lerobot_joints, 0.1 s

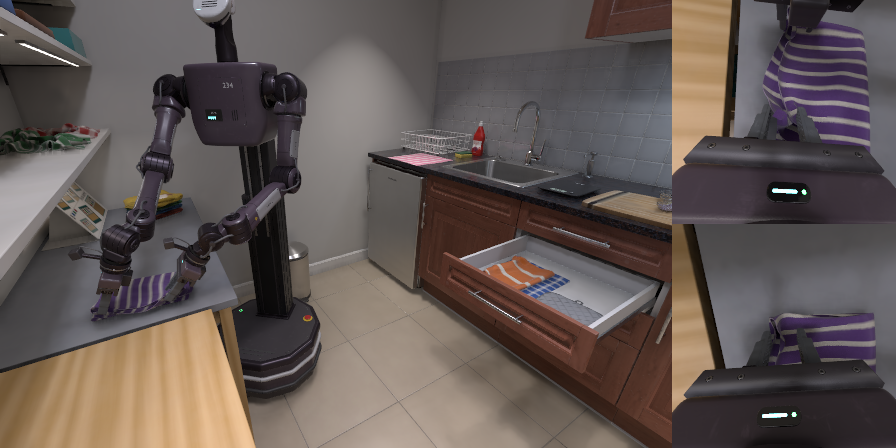R joints 36 -2 -37 41 25 -75 62, 615 -172 816, 16 -40 -90, -82 -56 10, 36. L joints 12 -1 -13 67 -43 -40 -1, 531 -29 816, 30 -59 -75, -82 -56 10, 36. Torso joints 850. Base. Camera 1211 607 1356, -90 -18 -39, -19 98 -2
{"right_j1.pos": 36.1, "right_j2.pos": -2.1, "right_j3.pos": -36.8, "right_j4.pos": 40.7, "right_j5.pos": 24.5, "right_j6.pos": -74.7, "right_j7.pos": 62.1, "right_grip.pos": 33, "left_j1.pos": 12.4, "left_j2.pos": -1.1, "left_j3.pos": -13.2, "left_j4.pos": 66.5, "left_j5.pos": -42.8, "left_j6.pos": -39.6, "left_j7.pos": -0.7, "left_grip.pos": 33, "t1.pos": 849.5, "forward.pos": 0.0, "left.pos": 0.0, "turn_left.pos": 0.0}

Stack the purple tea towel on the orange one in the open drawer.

{"right_j1.pos": 37.5, "right_j2.pos": -3.2, "right_j3.pos": -36.4, "right_j4.pos": 37.9, "right_j5.pos": 23.8, "right_j6.pos": -73.7, "right_j7.pos": 62.7, "right_grip.pos": 33, "left_j1.pos": 13.4, "left_j2.pos": -0.9, "left_j3.pos": -12.7, "left_j4.pos": 65.4, "left_j5.pos": -43.2, "left_j6.pos": -39.3, "left_j7.pos": -0.8, "left_grip.pos": 35, "t1.pos": 849.5, "forward.pos": -0.1, "left.pos": 0.2, "turn_left.pos": 0.0}
